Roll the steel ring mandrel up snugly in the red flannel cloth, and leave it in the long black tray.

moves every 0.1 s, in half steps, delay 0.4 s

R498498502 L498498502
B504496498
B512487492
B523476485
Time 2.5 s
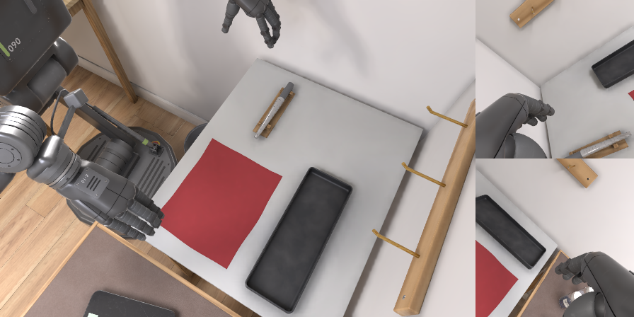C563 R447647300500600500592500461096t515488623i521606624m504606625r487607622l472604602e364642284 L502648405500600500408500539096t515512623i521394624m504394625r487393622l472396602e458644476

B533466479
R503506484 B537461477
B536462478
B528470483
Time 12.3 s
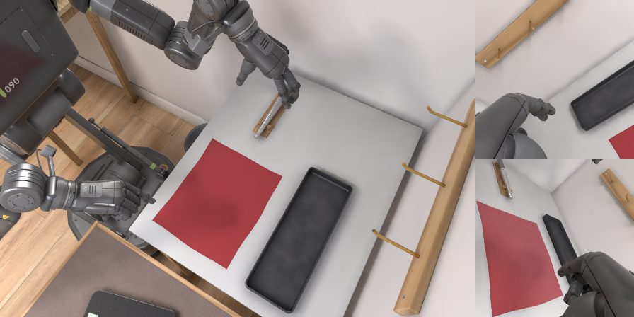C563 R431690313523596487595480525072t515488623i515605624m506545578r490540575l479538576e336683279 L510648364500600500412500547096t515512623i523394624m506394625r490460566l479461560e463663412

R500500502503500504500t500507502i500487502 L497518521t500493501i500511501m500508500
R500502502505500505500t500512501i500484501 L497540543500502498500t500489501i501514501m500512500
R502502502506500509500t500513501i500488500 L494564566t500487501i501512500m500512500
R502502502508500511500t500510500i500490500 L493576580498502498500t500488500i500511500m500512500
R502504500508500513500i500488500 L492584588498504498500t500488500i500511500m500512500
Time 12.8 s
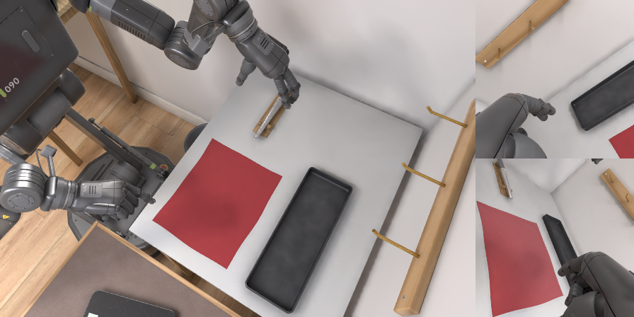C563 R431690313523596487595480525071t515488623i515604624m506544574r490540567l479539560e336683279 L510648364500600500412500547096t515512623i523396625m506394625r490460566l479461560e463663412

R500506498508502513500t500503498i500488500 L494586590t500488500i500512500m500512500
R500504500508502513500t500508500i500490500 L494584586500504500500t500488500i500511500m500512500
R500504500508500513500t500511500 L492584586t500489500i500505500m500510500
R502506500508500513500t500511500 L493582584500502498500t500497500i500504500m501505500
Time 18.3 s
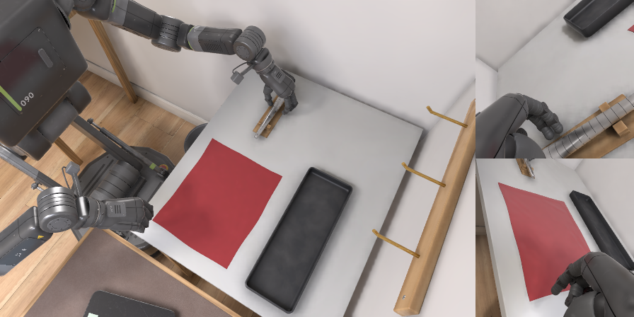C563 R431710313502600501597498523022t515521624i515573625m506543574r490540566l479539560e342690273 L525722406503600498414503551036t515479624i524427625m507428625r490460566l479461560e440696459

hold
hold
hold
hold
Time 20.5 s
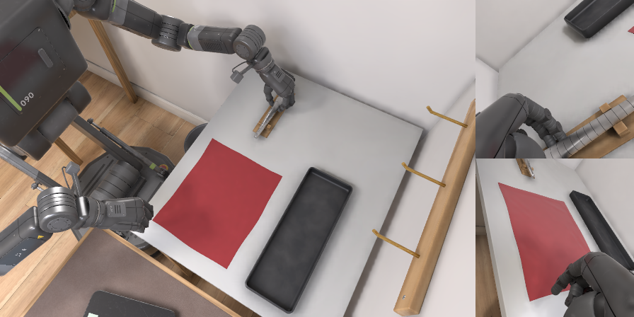C563 R431710314502600501597498523022t515521624i515573625m506543574r490540566l479539560e342690273 L524721407503600498414503551017t515473624i523442625m506441625r490460563l479461557e440696459

L500482500
L498466500
L500446500r500499498l500499498
L500436500
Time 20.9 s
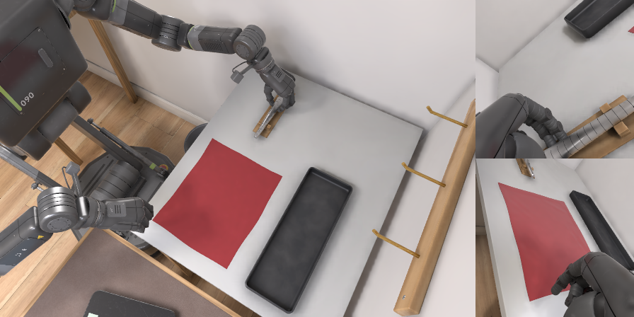C563 R431710313502600501597498523022t515521624i515573625m506543574r490540566l478539560e342690273 L525721407503600498414503551016t515473624i525442625m506441625r490460560l479461555e440696459

L500438500
L498450498m499514493r499499499l500499499
L498470498
hold
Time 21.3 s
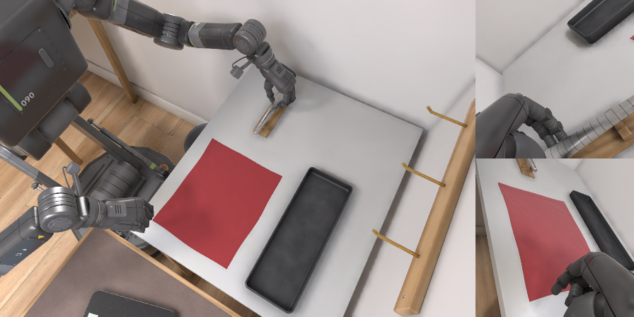C563 R432710314502600501597498523022t515521624i515573625m506543574r490540566l479539560e342690273 L525713407503600498414503551017t515473624i525442625m506441625r490459557l479460552e442694459

hold
hold
hold
hold
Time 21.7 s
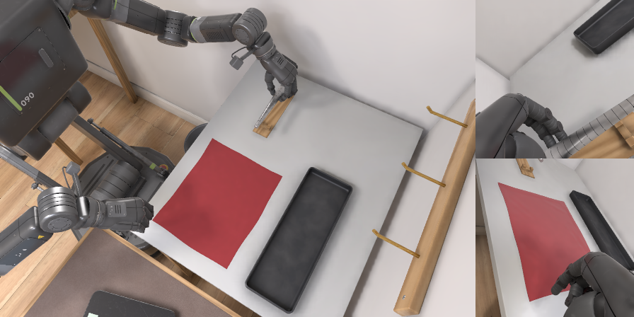C563 R432710314502600501597498523022t515521624i515573625m506543574r490540566l479539560e342690273 L525707407503600498414503551016t515473624i525442625m506441625r490458556l478459551e445692460

L496494501
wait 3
L485492482
L470490462
L451492437
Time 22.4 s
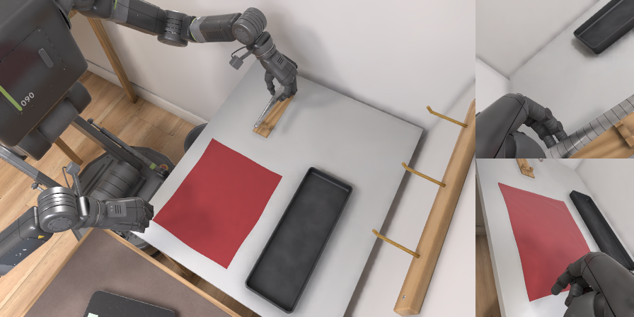C563 R432710314502600501597498523022t515521624i515573625m506543574r490540566l479539560e342690273 L525707407503600498414503551016t515473624i525442625m505441625r490458556l478459551e445692460

L438496421502500500500
L429500410504500499500
L428502406
L428502406502502498500
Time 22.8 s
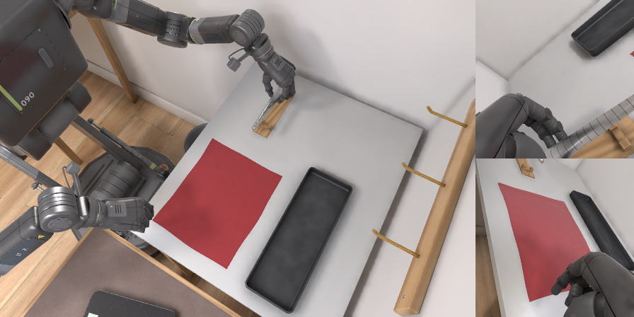C563 R432710314502600501597498523022t515521624i515573625m506543574r490540566l479539560e342690273 L522707404503600498414503551016t515473624i525442625m505441625r490458556l478459551e444693459

L428502406502502498500
L428502406
L428502404502500500500
L426504407504502499500
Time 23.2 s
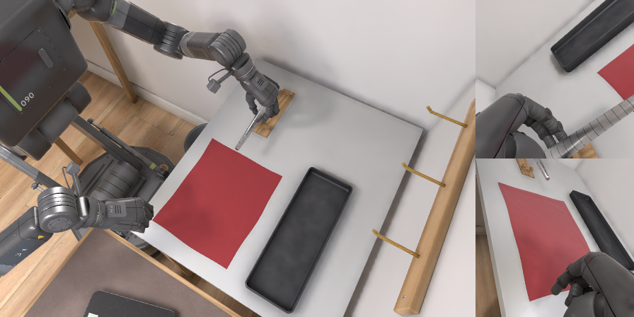C563 R431711313502600501597498523022t515521624i515573625m506543574r490540566l479539560e342690273 L510708387503600500414503551016t515473624i525442625m505441625r490458556l478459551e442698451

L428504408
L431508412502502498500
L438514419e494504450
L444524432e503498469
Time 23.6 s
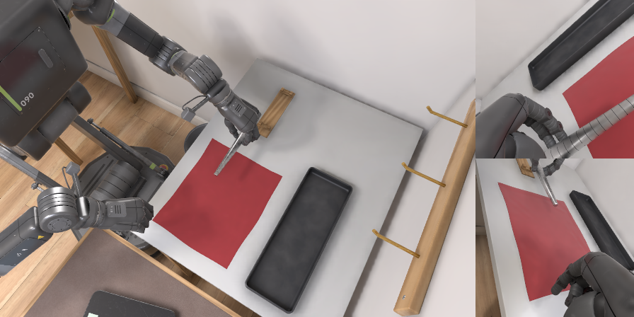C563 R431710313502600501597498523022t515521624i515573625m506543574r490540566l478539560e342690273 L496709368504600501415503552016t515473624i525442625m505441625r490458556l478459551e440702439

L455532445e512492484
L467536459e504496489
L477536471e503496495
L485528484
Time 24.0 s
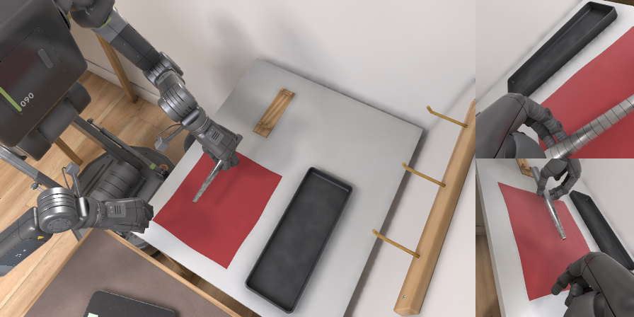C563 R431711313502600501597498523022t515521624i515573625m506543574r490540566l479539560e342690273 L482712351506600503415503553016t515473624i525442625m505441625r490458556l478459551e437704426

L493518495500500500500
L498508502
hold
Lt502471489i496514494r500499499l500499500
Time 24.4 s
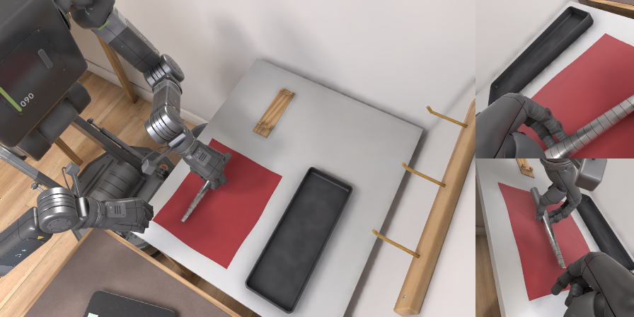C563 R431711313502600501597498523022t515521624i515573625m506543574r490540566l479539560e342690273 L475719341506600503415503553016t515473624i525442625m505441625r490458556l478459551e438703424

hold
hold
hold
hold
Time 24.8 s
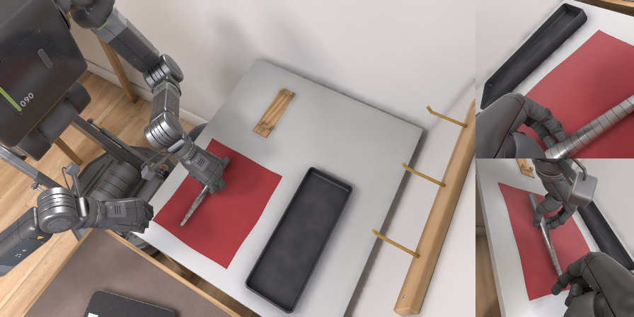C563 R431711313502600501597498523022t515521624i515573625m506543574r490540566l479539560e342690273 L474722341506600504415503553016t515473624i525442625m505441625r490458556l478459551e437704424

L501496504
hold
hold
hold
L500498500t501478493i499511496m500511495
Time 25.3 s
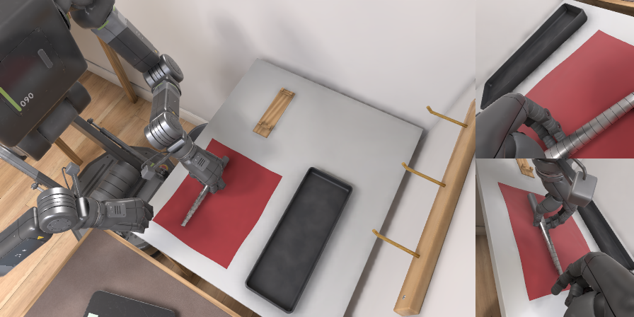C563 R431711313502600501597498523022t515521624i515573625m506543574r490540566l479539560e342690273 L474722341506600504415503553016t515473624i523442625m505441625r490457556l478458551e437704425

Lt500492499i500504499m500504499
Lt500501500i500499500m500499500
L498498502t500501500i499498500m500499500
Lt500501500i499498500m500498500
Lt500501500i500498500m500498500
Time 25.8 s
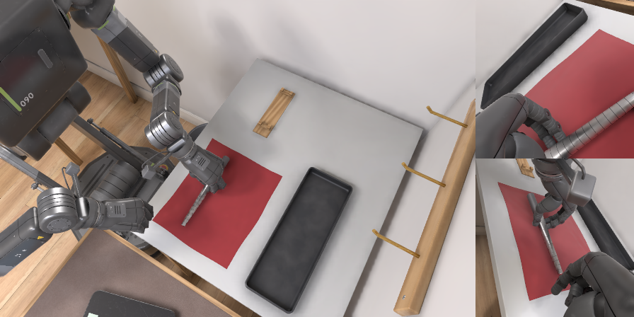C563 R431711313502600501597498523022t515521624i515573625m506543574r490540566l479539560e342690273 L474723341506600504415503553017t515473624i523442625m505441625r490457556l478458551e437704425

Lt500504500i500493500m500493500r500501501l500501501
Lt500508500i500487500m500487500r500501502l500500503
Lt500506500i500488500r500500505l500501504
Lt500502500i501493500m501493500r500501504l501502506
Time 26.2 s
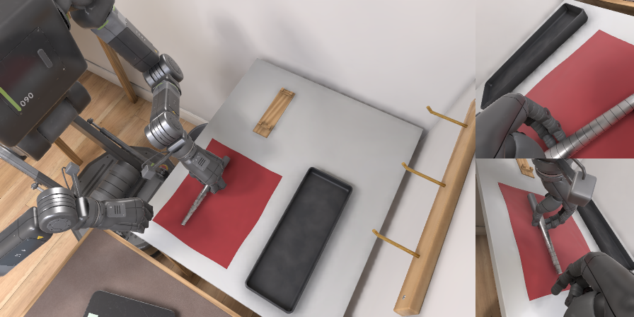C563 R431711313502600501597498523022t515521624i515573625m506543574r490540566l479539560e342690273 L474722341506600503415503553021t515476625i523440625m505439626r490457556l478458551e437704425

Lr500502506
Lr500501505l501501502
Lr500501504l500500502
Lr500500502
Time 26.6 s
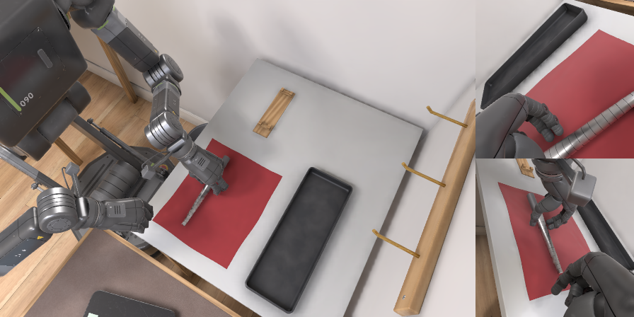C563 R431711313502600501597498523022t515521624i515573625m506543574r490540566l478539560e342690273 L474722341506600503415503553039t515482625i523428625m505428626r490458558l478458553e437704425

hold
Lr500500501l501500501
hold
L500484502
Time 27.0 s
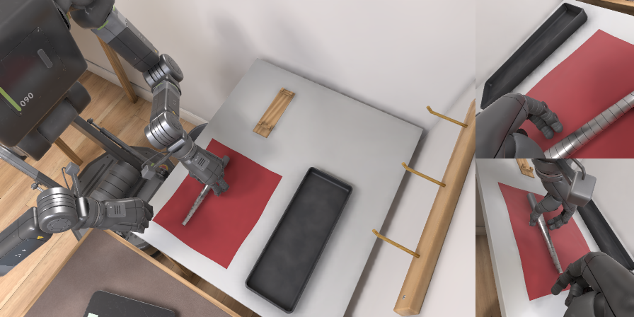C563 R431711313502600501597498523022t515521624i515573625m506543574r490540566l478539560e342690273 L474722341506600504415503553041t515481625i524426625m506426626r490460565l478460558e437704425

L500468502
L503452504
L506450509
L508454515
L509468519
L506482513
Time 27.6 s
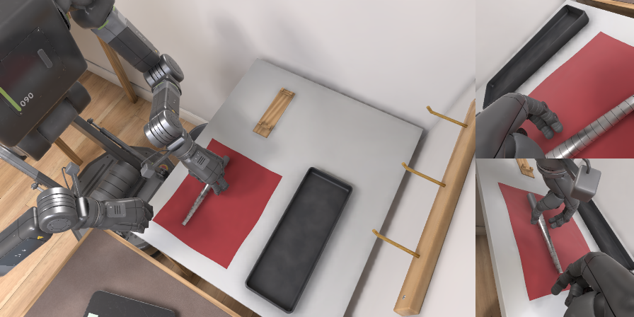C563 R431711313502600501597498523022t515521624i515573625m506543574r490540566l479539560e342690273 L474720341506600503415503553041t515481625i524426625m506426626r490460566l479460560e438703424

L503492508
hold
hold
hold
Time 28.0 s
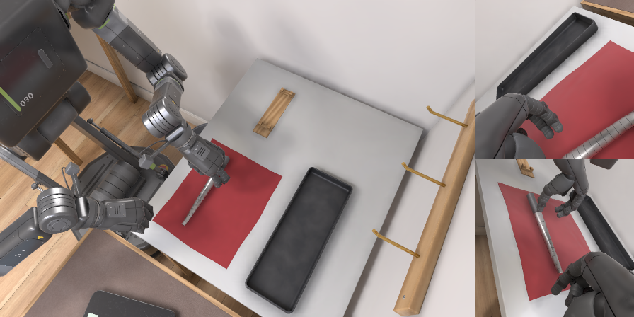C563 R431711313502600501597498523022t515521624i515573625m506543574r490540566l479539560e342690273 L476712343506600503415503553041t515481625i524426625m506426626r490460566l479460560e441702423

Li500498501m500501499
Lt500507501i498490502m499509495
Lt500518501i496481501m499525477
Lt500525499i493475498m499527462
Lt500524497i496480497m498518461
Li498487497m500507476
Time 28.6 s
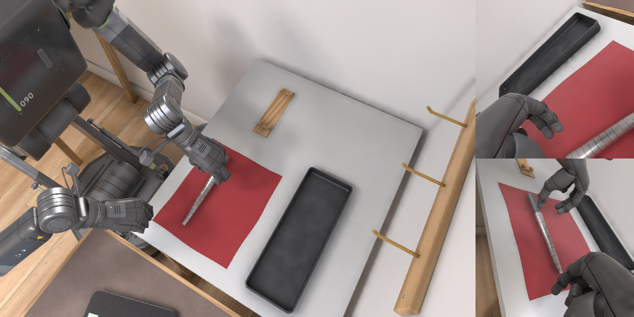C563 R431711313502600501597498523022t515521624i515573625m506543574r490540566l479539560e342690273 L476711344506600504415503553041t515481625i524425626m506426625r490460566l479460560e441701423

Li498495498m501502491
Li497498499m501501494
Lm501500495
Lt500494501i498506501
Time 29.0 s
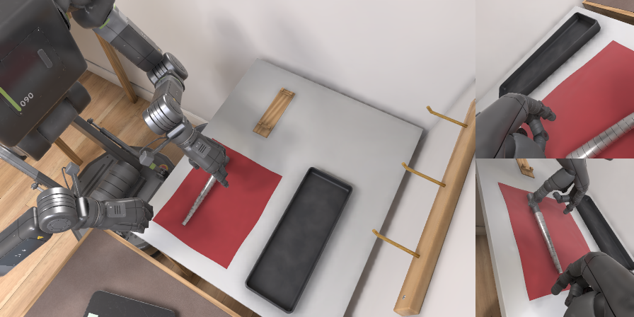C563 R431711313502600501597498523022t515521624i515573625m506543574r490540566l479539560e342690273 L476711344506600504415503553063t515505625i518399625m505455588r490460566l479460560e441701423

R505498503 L502500510500506500500t500488502i499514502
R511500506 L501500520500516500500t500484501i500516501e512496535
R516500510 L502500534498526502500t500487500i500513500
R520500511 L501500542498532502500t500490500i500512500
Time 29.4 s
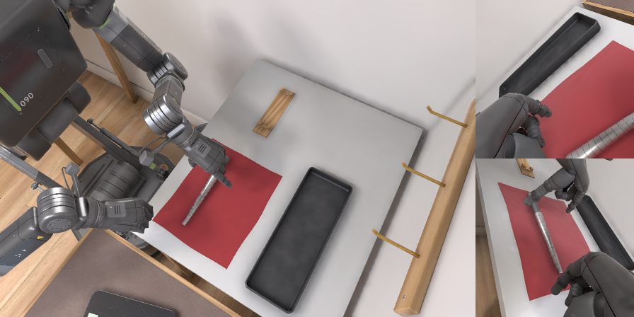C563 R431711313502600501597498523022t515521624i515573625m506543574r490540566l479539560e342690273 L476711344506600504415503553072t515512623i516394624m506457575r490460566l479460560e441701423

R522500511 L501502546498536502500t500489500i500513500
R524502510 L501502546498538502500t500487500i500513500
R522502511 L501502544499536504500t500489500i500505500
R522502511 L501500542499536504500t500492500i500504500
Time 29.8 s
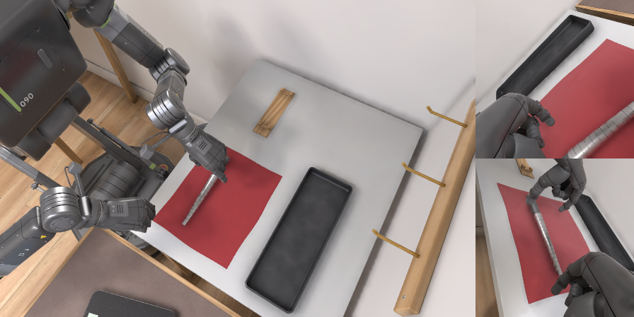C563 R433711314502600501597498523022t515521624i515573625m506543574r490540566l478539560e344691274 L476711347506600503420503561047t515496625i515411625m506457574r490460566l479460560e443701429

R522500511 L501500544498536502500t501498499i501507499r500500499
R522500511 L501500544498536502500t500502500i500501500r500499500
R522500511 L501502544498536502500t500498500i500502500r500499500
R520502509 L501502544499536504500t501488498i501509498m500500498r500500498l500500498
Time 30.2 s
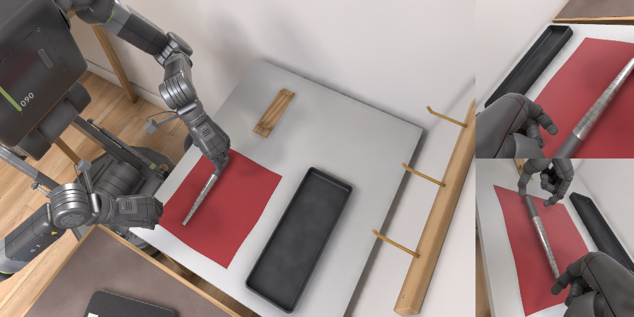C563 R438711316502600501597498523022t515521624i515573625m506543574r490540566l478539560e349692276 L476712356504600501438502578027t515483625i515425625m506457574r490460566l479460560e444698443

R519502507 L502500538498530502500t500499500i499500500m500499500r500501500l500501500
R515500506 L501500530498524502500t499502500m500500501
R509500505 L499500518498516502500t499505501i499494501r500500501
L499498508
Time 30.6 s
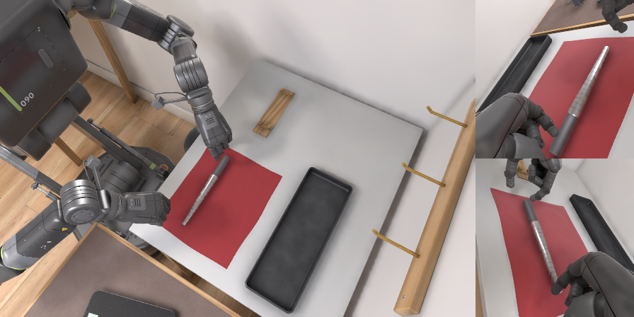C563 R442712318502600501597498523022t515521624i515573625m506543574r490540566l478539560e354694278 L477712364503600499459502591024t515481624i515428625m506457574r490459566l479460560e445693456

hold
hold
hold
hold
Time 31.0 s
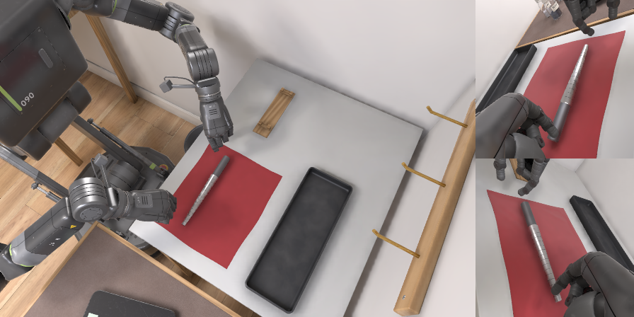C563 R445712319502600501597498523022t515521624i515573625m506543574r490540566l479539560e357694279 L477712371501600497476503597021t515478624i515428625m506457574r490460566l479461559e446689464

hold
L498500498
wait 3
R500512500498498498500 L498514502
R500528500 L497528505
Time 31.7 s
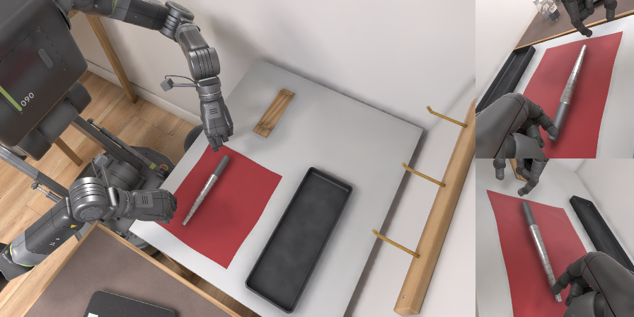C563 R445712319502600501597498523022t515521624i515573625m506543574r490540566l478539560e357694279 L477712371501600497476503597022t515479624i515428625m506457575r490460566l479461560e446689464

R498540498 L497540507
R498540498 L497538505
R498534500 L498532502
R498524500 L498522500
L500510500
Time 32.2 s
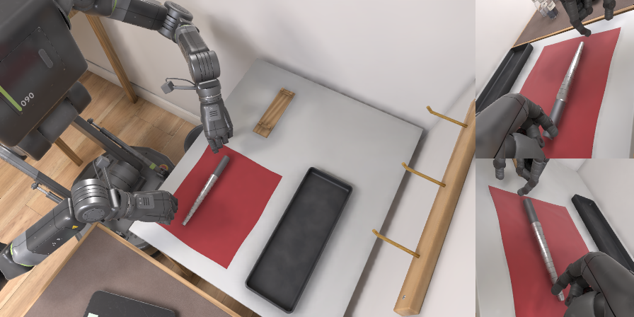C563 R445717319502600500597498524022t515521624i515573625m506543574r490540566l479539560e355695280 L477717371500600497476503597022t515479624i515428625m506457575r490460566l479461560e444690465

hold
R500498500
hold
hold
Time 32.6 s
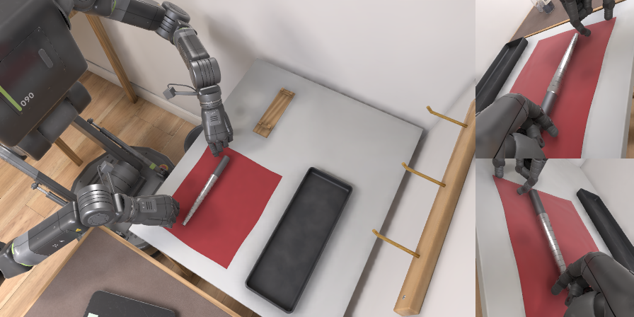C563 R445722319503600500597498524022t515521624i515573625m506543574r490540566l479539560e353696281 L476722372501600497476503597022t515479624i515428625m506457575r490460566l479461560e442691466

R500500500 L498500500
R500502500 L498502498
R498506500 L500504498
R498506500 L500506498
hold
R500504498
hold
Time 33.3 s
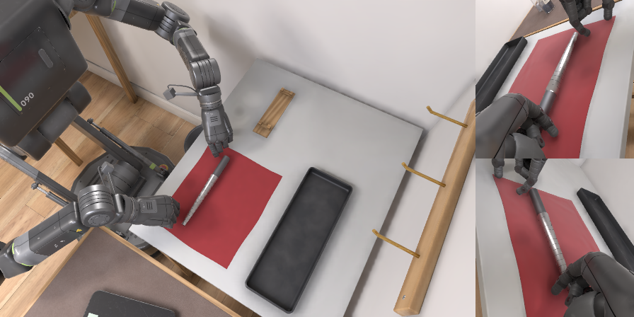C563 R445723319503600500597497524022t515521624i515573625m506543574r490540566l479539560e353697281 L476723372501600497476503597022t515479624i515428625m506457575r490460566l479461560e442691466

L500504500
hold
Rt500503500i500498500 Lt500497500i500502500
R502504500t500506500i500496500 L500504498t500495500i500504500
R506504501 L501504494i500504500
R508504501t500505500i500496500 L501504492t500495500i500504500
R508504501t500504500i500496500 L503504491t501496500i500504500
R506504501t500504500i500496500 L503504491t501496500i500504500
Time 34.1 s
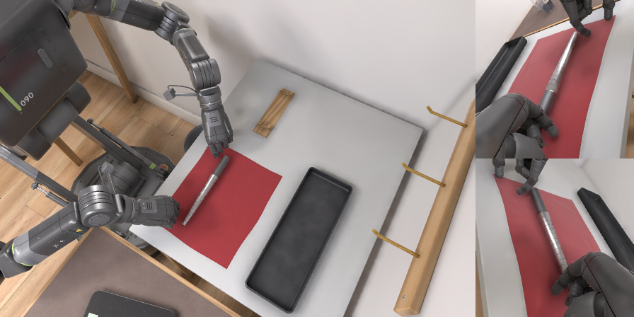C563 R445723319503600500597497524021t515522624i515572625m506543574r490540566l479539560e353697281 L476723372501600498476503597022t515479624i515428625m506457575r490460566l479461560e442691466

R506504501t500504500i500496500 L503504491t501496500i500504500
R508504501t501504500i500496500 L501504492t500496500i500504500
R508504501t500504500i500496500 L501504492t500496500i500505500
R508504501t500504500i500496500 L503504491t500496500i500505500
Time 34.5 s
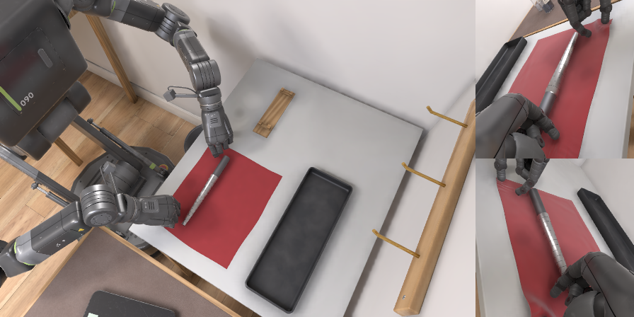C563 R446723320503600500597497524013t515527624i515568625m506543574r490540566l478539560e354697281 L477723371501600498476503597014t514474624i515433625m506457574r490460566l479461560e442692465

R508504501t500504500i500495500 L503504491t500496500i500505500
R508504501t500504500i500495500 L501506492t500496500i500505500
R506504501t500504500i500495500 L501506492t500496500i500505500
R504504499t501504500i501495500 L501504494t501496500i501505500
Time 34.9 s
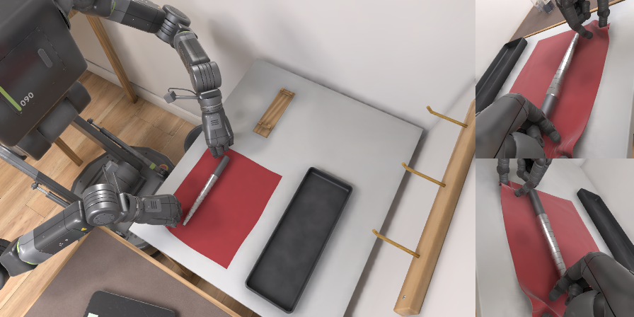C563 R448723320503600500597498524006t515532624i515563625m506543574r490540566l479539560e355697282 L477723369501600497476503597008t515470624i515438625m506457575r490460566l479461560e442692463

Rt501504500i501495500 Lt501495500i501506500
Rt501504500i501495500 Lt501495500i501506499
R500502500t500504500i500495499 Lt501495500i501506499
Rt500505500i501494498 Lt500495500
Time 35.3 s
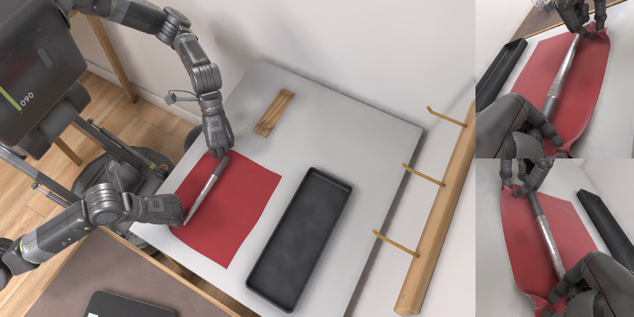C563 R449723320503600500597497524000t515536624i516557626m506543574r490540566l479539560e357697282 L477723368501600497476503597001t514466624i516443626m506457575r490460566l479461560e443693462

Rt500506500i501493498 Lt501493498i501507498
Rt501508497i502492497 Lt502482493i503518493m500500497r500499498l500499498
Rt502519492i503480492m500500497r500500498l500501498 Lt503472487i505528486r500500497l501500497
R500500498500504500500t503529486i505470486r500500497l501500497 L500500500500494500500t504469486i506530484m500500497r500500497l501499497
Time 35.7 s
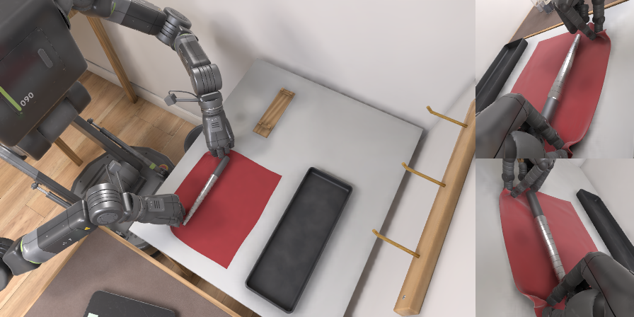C563 R450723320503600500597497524000t515539625i516554626m506543574r490540566l478539560e357697283 L477723367501600497476503597000t515462625i517447626m506457575r490460566l479461560e443693461

R500494498500512500500t503531485i505469484m500500497l501501497 L502494500500488500500m500500497r500500497l501499497
R502486498502518500500m500500497r500500497l501501497 L502486500500482500500m500500497r500500497
R502478500502522500500m500500497r500500497 L502480500500480500500m500500497r500500497l500500498
R500478500500520500500m500500497r500500497l500500498 L500480500500480500500m500500497r500500497l500500498
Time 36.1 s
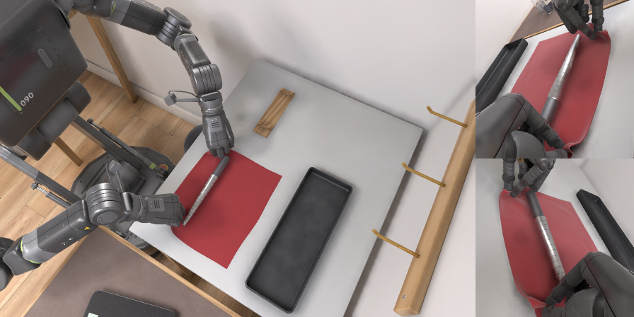C563 R450723320503600500597497524000t515540625i518553626m506543573r490540566l478539559e357697283 L477723367501600497476503597000t515462625i517449626m506457572r490459564l479461558e443693461

R500482498500516500500m500500497r500500497l500500498 L500484500500484500500m500500497l500500498
R500490498500510500500m500500497l500500498 L500490500500490500500m500500497r500499497l500499498
Rm500500497r500501497l500501498 Lm500500497l500499498
Rm500500497l500501498
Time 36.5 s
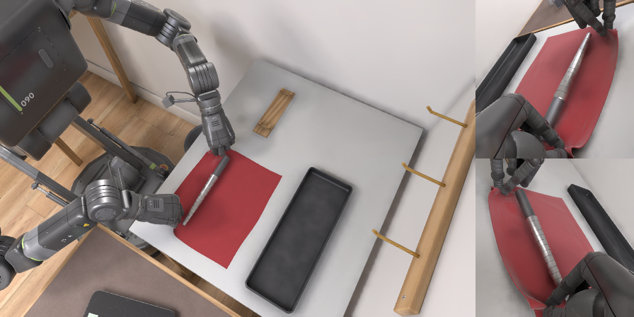C563 R450721320503600501599497514000t514540625i517551625m506543569r490540562l479540555e358698284 L478721367501600498466503594000t514461625i517449626m506457569r490460561l479460555e442694461

Rm500501498 Lm500499498r499499499l500499499
Rr499501499l500501499
R502496498500504500500m500501499 L502496498502496500500m500499499r500499499
R505492493500514500500r499501499 L510490496502486500500r500498499
